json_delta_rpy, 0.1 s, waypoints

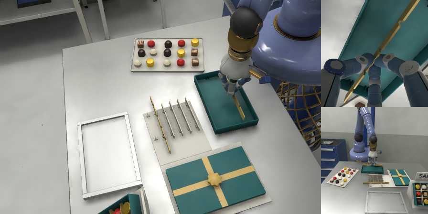R 342 215 956, 0 0 -100, 99 12 0, 0, tips 0 -9 146, 5 4 146, -6 4 146. Camera 581 743 1657, -2 -58 -82, -99 12 -6

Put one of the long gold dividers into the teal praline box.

{"arm": {"position": {"x": 0.0, "y": 0.2, "z": -0.7}, "rotation": {"roll": 0.0, "pitch": 0.1, "yaw": 0.0}, "thumb": {"thumb_x": 0.0, "thumb_y": 12.6, "thumb_z": -6.8}, "index": {"index_x": -15.2, "index_y": -9.7, "index_z": -10.2}, "middle": {"middle_x": 14.1, "middle_y": -8.4, "middle_z": -9.8}}}
